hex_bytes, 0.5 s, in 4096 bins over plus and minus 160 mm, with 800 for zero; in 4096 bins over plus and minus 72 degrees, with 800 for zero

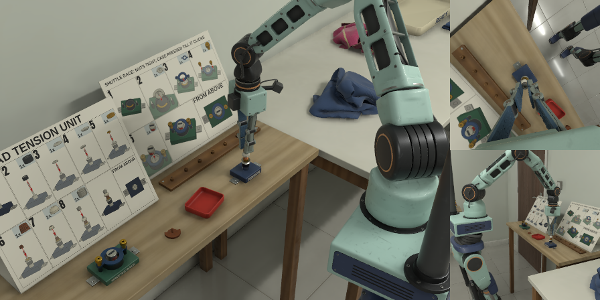R 56 932 1282, 0 100 0, 50 0 -87, 14. Base. Camera 1035, 0 60 80, 100 0 0

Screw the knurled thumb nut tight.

8008008007FF7FC96EFFF800800800
